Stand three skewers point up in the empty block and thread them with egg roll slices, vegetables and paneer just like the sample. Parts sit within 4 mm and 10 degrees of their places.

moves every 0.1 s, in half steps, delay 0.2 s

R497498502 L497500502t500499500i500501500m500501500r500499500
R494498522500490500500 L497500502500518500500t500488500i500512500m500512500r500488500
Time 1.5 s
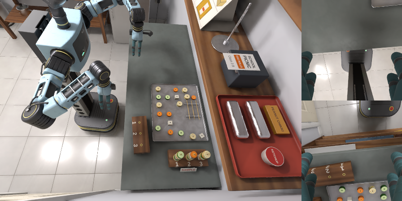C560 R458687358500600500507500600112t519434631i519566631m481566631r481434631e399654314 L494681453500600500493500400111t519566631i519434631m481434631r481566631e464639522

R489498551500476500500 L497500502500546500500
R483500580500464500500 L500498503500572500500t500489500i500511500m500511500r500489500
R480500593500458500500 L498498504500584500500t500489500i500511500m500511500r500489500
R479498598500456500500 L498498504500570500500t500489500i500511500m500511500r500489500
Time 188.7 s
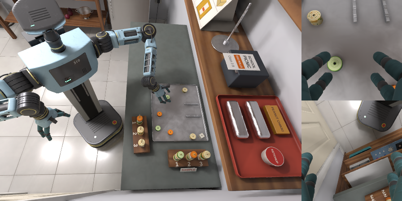C560 R401686316500600500541500591112t519434631i519566631m481566631r481434631e327639298 L550733392564577501501500400062t519539631i519461631m481461631r481539631e509660460

L521520532
hold
hold
hold
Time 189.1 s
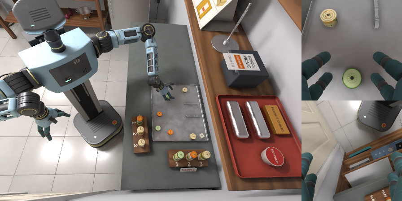C560 R401686316500600500541500591112t519434631i519566631m481566631r481434631e327639298 L557740401564577505508500400062t519539631i519461631m481461631r481539631e508662464

hold
hold
L497498500
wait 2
L498526497t500491500i500510500m500509500r500490500
L498550497t500488500i500512500m500512500r500488500
L496550498t500488500i500512500m500512500r500488500
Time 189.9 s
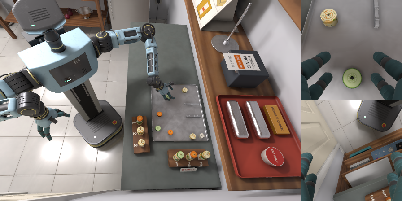C560 R401686316500600500541500591112t519434631i519566631m481566631r481434631e327639298 L557740400564577505508500400061t519539631i519461631m481461631r481539631e508662464

Lt500488500i500512500m500512500r500488500
Lt500498499i500503499m500504499r500497499
Lt500496499i500506499m500506499r500494499
hold
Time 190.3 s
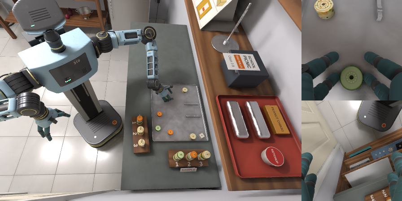C560 R401686316500600500541500591112t519434631i519566631m481566631r481434631e327639298 L557747400564577505508500400033t519524631i519475631m481474631r481526631e509663460

Lt500496499i500505499m500506499r500493499
Lt500497500r500494499
hold
Li500501500
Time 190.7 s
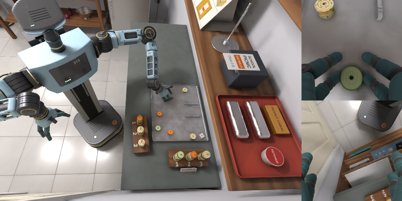C560 R401686316500600500541500591112t519434631i519566631m481566631r481434631e327639298 L557747400564577505508500400024t519521630i519480630m481475631r481524631e509664460

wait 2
L498468501
L498436501
L499400498500502500500
L494382492500504500500
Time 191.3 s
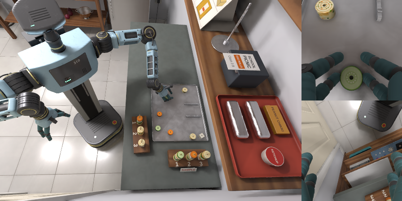C560 R401686316500600500541500591112t519434631i519566631m481566631r481434631e327639298 L557745400564577505508500400023t519520630i519481630m481475631r481524631e509663461

L481378472
L464386449500506500500
L449404423502506499500
L440420407502506499500
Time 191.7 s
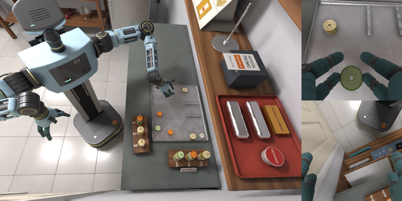C560 R401686316500600500541500591112t519434631i519566631m481566631r481434631e327639298 L555726397564577504506500400023t519520630i519481630m481475631r481524631e506661467

L433434398502506499500
L430442395500506500500e526462405
L428452392500508500500e522464396
L428458392500508500500e514462389
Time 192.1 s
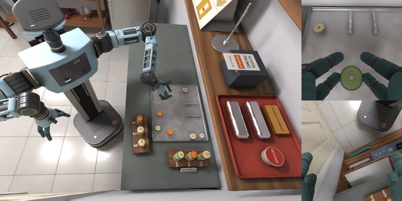C560 R401686316500600500541500591112t519434631i519566631m481566631r481434631e327639298 L545712382564577502502500400023t519520630i519481630m481475631r481524631e510657458

L426466388500508500500
L426470388498508501500
L424476387498508501500
L423482388498508501500
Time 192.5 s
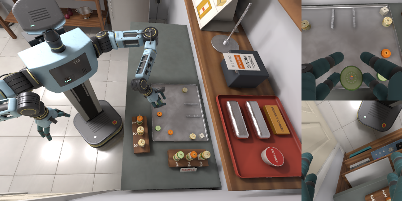C560 R401686316500600500541500591112t519434631i519566631m481566631r481434631e327639298 L534706363565576500498501400023t519520630i519481630m481475631r481524631e513650440

L423488388499508498500
L423492388497508500500
L424496387498508501500
L424496387498508501500
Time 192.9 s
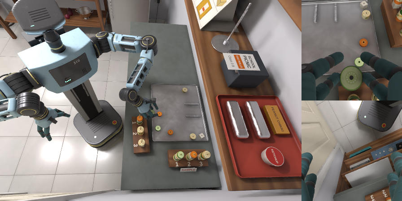C560 R401686316500600500541500591112t519434631i519566631m481566631r481434631e327639298 L521703343564576497494501400023t519520630i519481630m481475631r481524631e510648419

L424498387e436502388
L426498388499506498500
L432498396497506500500
L441498412497506500500
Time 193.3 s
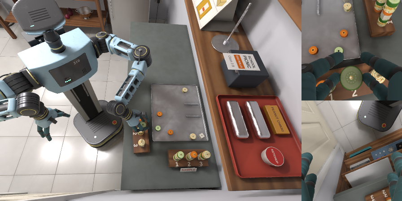C560 R401686315500600500541500591112t519434631i519566631m481566631r481434631e327639298 L508703324564577495491501400023t519520630i519481630m481475631r481524631e502649399

L462498443
hold
hold
hold
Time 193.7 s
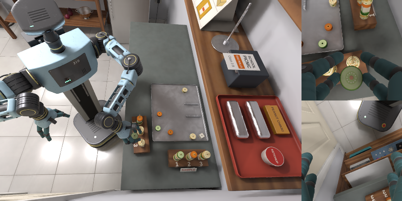C560 R401687315500600500541500591112t519434631i519566631m481566631r481434631e327639298 L498702309564577493488501401023t519520630i519481630m481475631r481524631e490650385

hold
hold
hold
hold
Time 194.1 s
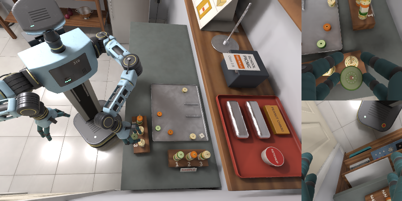C560 R401686316500600500541500591112t519434631i519566631m481566631r481434631e327639298 L499702309564577492488500401023t519520630i519481630m481475631r481524631e490650385

L502500506
hold
hold
hold
hold
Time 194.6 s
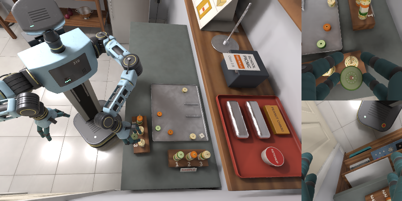C560 R401686315500600500541500591112t519434631i519566631m481566631r481434631e327639298 L499703309564577492488500401023t519520630i519481630m481475631r481524631e490650385

L533498500
L563498497
L570500497
L552502499
L526506501
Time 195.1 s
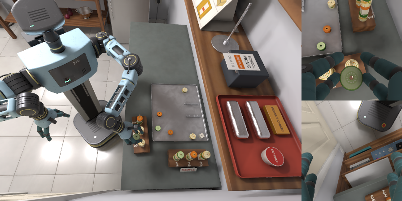C560 R401686315500600500541500591112t519434631i519566631m481566631r481434631e327639298 L503702309564577492488500401023t519520630i519481630m481475631r481524631e491650386

L510512503
L500522503
L497534502
L497550502
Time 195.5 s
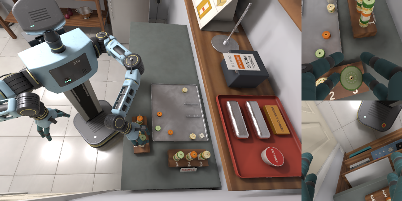C560 R401686315500600500541500591112t519434631i519566631m481566631r481434631e327639298 L510704308564577492488500401023t519520630i519481630m481475631r481524631e492651387

L498564501
L498572501
L498572501
L498558501
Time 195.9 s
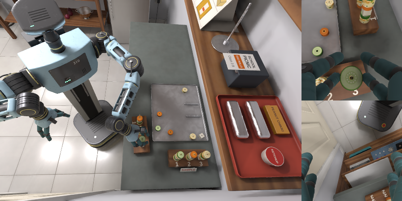C560 R401686315500600500541500591112t519434631i519566631m481566631r481434631e327639298 L510711308564577492488500401023t519520630i519481630m481475631r481524631e492655386

L500538503
L500518503
hold
hold
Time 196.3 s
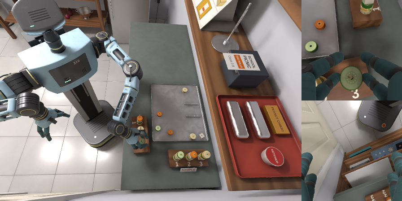C560 R401686315500600500541500591112t519434631i519566631m481566631r481434631e327639298 L509722307564577492488500401023t519520630i519481630m481475631r481524631e491660384

hold
Lt500501500r500495499
Lt500505501i500496501m500501500r500499500
Lt500512501i500488501m500493500r500507500
Lt500516500i500482501m500488500r500513500
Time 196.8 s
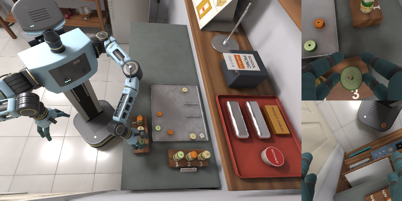C560 R401686315500600500541500591112t519434631i519566631m481566631r481434631e327639298 L509723307564577492488500401024t519521630i519481630m481475631r481524631e491661384

Lt500513500m500488500r500513500
Lr500509500
Lm500496500
hold
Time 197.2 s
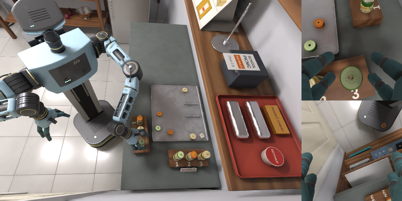C560 R401686315500600500541500591112t519434631i519566631m481566631r481434631e327639298 L509723308564577492488500401055t519536631i519465631m481464631r481535631e491661384

hold
L501492504
L502478503
L507446502
L512414503
L528394514
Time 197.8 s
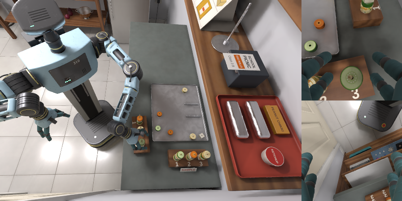C560 R401686315500600500541500591112t519434631i519566631m481566631r481434631e327639298 L509722308564577492488500401059t519538631i519463631m481462631r481538631e491660384

L541396531500502500500
L555422563500510500500
L561454594500520500500
L561488614500532500500
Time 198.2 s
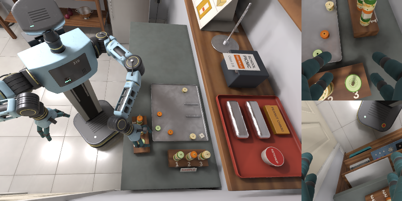C560 R401687315500600500541500591112t519434631i519566631m481566631r481434631e327639298 L513707309564577492488500401059t519538631i519463631m481462631r481538631e494652388

L557514622500538500500
L551538617502544499500
L545556609503546500500
L541572597503546500500
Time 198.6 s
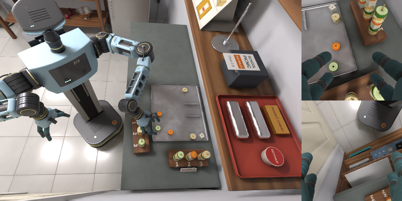C560 R401686316500600501541500591112t519434631i519566631m481566631r481434631e327639298 L523702325562576482472499404059t519538631i519463631m481462631r481538631e507648409

L536580588501546502500
L534588582501546502500
L533592580500546500500e495536612
L532598579500546500500e488534600
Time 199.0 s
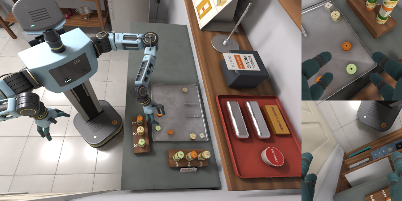C560 R401686316500600501541500591112t519434631i519566631m481566631r481434631e327639298 L531712342555576466447500415059t519538631i519462631m481462631r481538631e513653434

L531600577500544500500e484530588
L529594571500538500500
L525582563500530500500
L515554544500520500500
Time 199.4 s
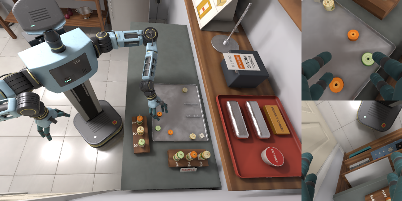C560 R401686316500600500541500591112t519434631i519566631m481566631r481434631e327639298 L536729354544577453427500432059t519538631i519462631m481462631r481538631e512659452

hold
hold
hold
hold
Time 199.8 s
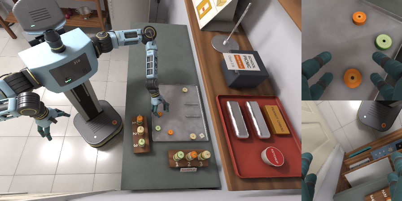C560 R401686316500600500541500591112t519434631i519566631m481566631r481434631e327639298 L540740363537576447418500443059t519538631i519462631m481462631r481538631e510662459

hold
hold
L498498497
hold
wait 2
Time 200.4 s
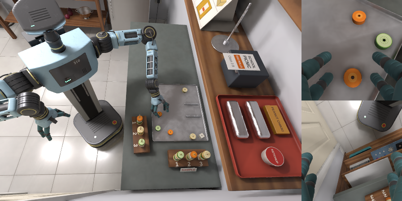C560 R401686316500600500541500591112t519434631i519566631m481566631r481434631e327639298 L539740362537577447418500443059t519538631i519462631m481462631r481538631e510662459

hold
L497528502t500494500i500506500m500506500r500494500
L497550502t500488500i500512500m500512500r500488500
L497550502t500488500i500512500m500512500r500488500
Lt500488500i500512500m500512500r500488500
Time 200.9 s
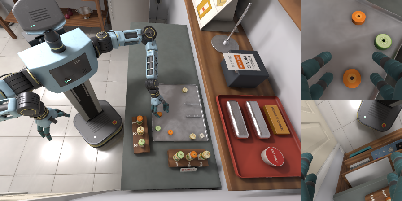C560 R401686316500600500541500591112t519434631i519566631m481566631r481434631e327639298 L539741362537577447418500443057t519537631i519463631m481463631r481537631e510663458

Lt500498500i500502500m500502500r500498500
Lt500496499i500506499m500506499r500494499
Lt500497499m500506499r500495499
Lt500496499i500506499r500494499
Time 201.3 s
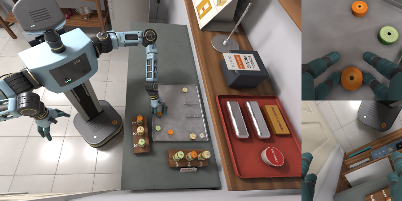C560 R401686316500600500541500591112t519434631i519566631m481566631r481434631e327639298 L539747362537577447418500443031t519523631i519476631m481475631r481525631e510665456

Lm500506499
hold
hold
hold
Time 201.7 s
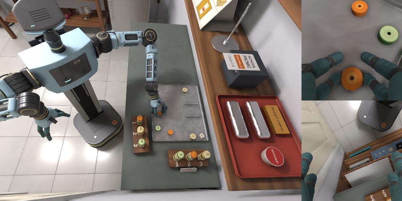C560 R401686316500600500541500591112t519434631i519566631m481566631r481434631e327639298 L539747362537577447418500443023t519520630i519481630m481476631r481525631e510665456

hold
L498494501
L498470501
L498438501
L498402501500506500500
L497378500500510500500
L497364500498516501500
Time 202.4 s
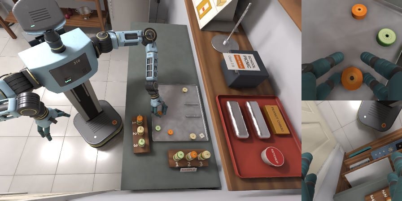C560 R401686316500600500541500591112t519434631i519566631m481566631r481434631e327639298 L539743362537577447418500443023t519520630i519481630m481476631r481525631e510664458

L496360498498518501500
L494358495500520500500
L485366484500520500500
L466398455500520500500
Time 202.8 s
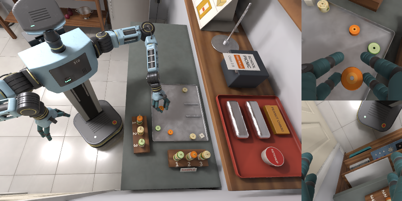C560 R401686316500600500541500591112t519434631i519566631m481566631r481434631e327639298 L539722362533576444414500449023t519520630i519481630m481476631r481525631e507660465

L443438425500520500500e522464443
L428470402500522500500
L421488392500520500500
L417496390500520500500
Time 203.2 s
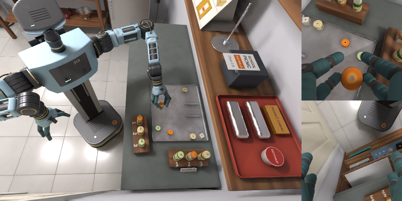C560 R401686316500600500541500591112t519434631i519566631m481566631r481434631e327639298 L534704356526576441409500459023t519520630i519481630m481476631r481525631e508656464

L416498388498520501500
L416498388498520501500e510476387
L417498390498518501500e502476383
L421498399497516500500
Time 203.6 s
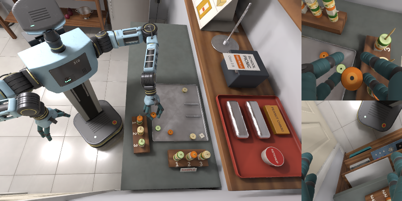C560 R401686316500600500541500591112t519434631i519566631m481566631r481434631e327639298 L521702337519577439404500470023t519520630i519481630m481476631r481525631e512650447

L432498414497512500500
L455500444
L477500473
hold
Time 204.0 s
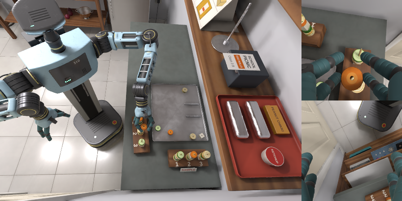C560 R401686315500600500541500591112t519434631i519566631m481566631r481434631e327639298 L508702319513577437402500480023t519520630i519481630m481476631r481525631e512647429

hold
hold
hold
hold
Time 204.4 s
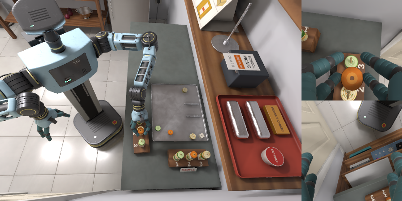C560 R401686316500600500541500591112t519434631i519566631m481566631r481434631e327639298 L505702315512576437402500481023t519520630i519481630m481476631r481525631e511647425

L500498503
L501498504
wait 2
L500500503
hold
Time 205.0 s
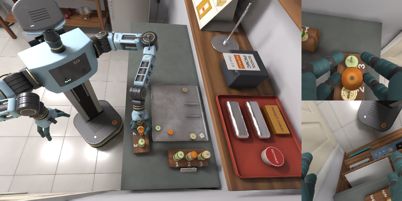C560 R401686316500600500541500591112t519434631i519566631m481566631r481434631e327639298 L505702316512576437402500481023t519520630i519481630m481476631r481525631e512647425

hold
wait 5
L505498471
L509498443
L510500437
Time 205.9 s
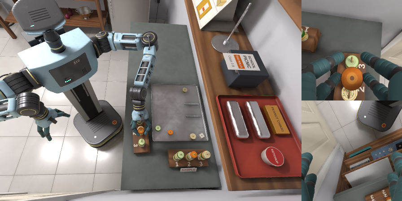C560 R401686316500600500541500591112t519434631i519566631m481566631r481434631e327639298 L505703316512576437402500481023t519520630i519481630m481476631r481525631e512647425

L507502452
L503504475
L500510493
L500522503
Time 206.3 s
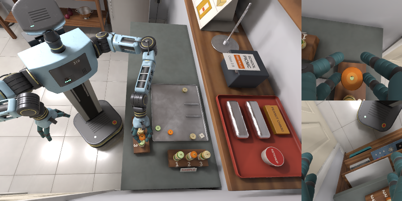C560 R401687315500600500541500591112t519434631i519566631m481566631r481434631e327639298 L507703306512577437402500481023t519520630i519481630m481476631r481525631e510648417

L499536506
L500564503
L499582498
L499574498e498528484
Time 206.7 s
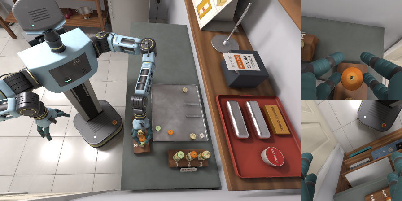C560 R401686316500600500541500591112t519434631i519566631m481566631r481434631e327639298 L507707306512576437402500481023t519520630i519481630m481476631r481525631e510650415

L498550501
hold
hold
hold
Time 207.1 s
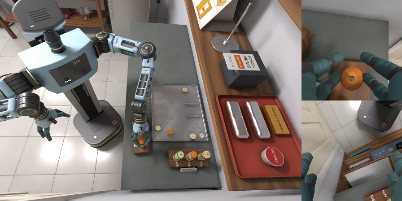C560 R401686315500600500541500591112t519434631i519566631m481566631r481434631e327639298 L507719305512576437402500481023t519520630i519481630m481476631r481525631e510654413

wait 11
Li500499500m500505499
L500500503t500505501i500495501m500500499r500500499
Lt500513501i500486501m500491500r500509500
Lt500519501i500481501m500485500r500515500
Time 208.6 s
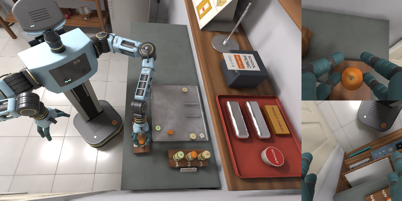C560 R401686315500600500541500591112t519434631i519566631m481566631r481434631e327639298 L507719305512576437402500481023t519520630i519481630m481476631r481525631e510655413

Li500483500m500485500r500514500
hold
hold
Lm500498500
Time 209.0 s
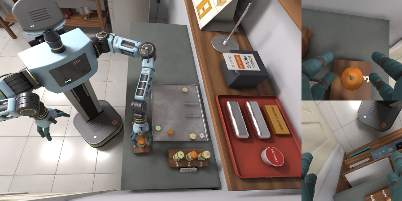C560 R401686315500600500541500591112t519434631i519566631m481566631r481434631e327639298 L507719305512576437402500481058t519538631i519463631m481463631r481537631e510655413

L498498501
L498490501
L498478504
L497446512
L498418527
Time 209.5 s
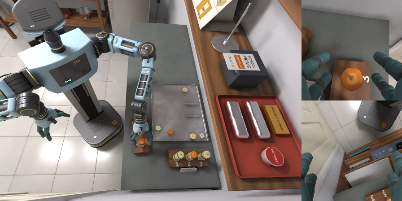C560 R401686315500600500541500591112t519434631i519566631m481566631r481434631e327639298 L507719305512576437402500481063t519540631i519460631m481460631r481540631e510655413

L507408552
L522416579500496500500
L546444598500488500500
L565470606503480500500e509490598
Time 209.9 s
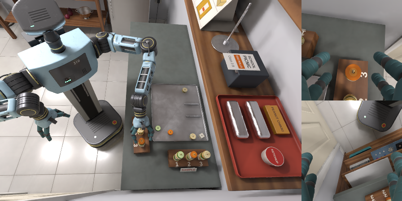C560 R401687315500600501541500591112t519434631i519566631m481566631r481434631e327639298 L508706310512576436402500481063t519540631i519460631m481460631r481540631e511650418

L578496606503474500500e505502596
L584512607501470502500e500508590
L584524604500466500500
L584532604500464500500
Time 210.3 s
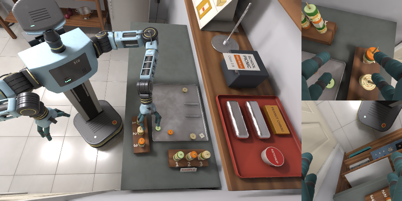C560 R401686316500600500541500591112t519434631i519566631m481566631r481434631e327639298 L519701327519576438405500470063t519540631i519460631m481460631r481540631e512648435

L583538603502462499500
L583540603502462499500
L580542602502460499500
L579544601500460500500
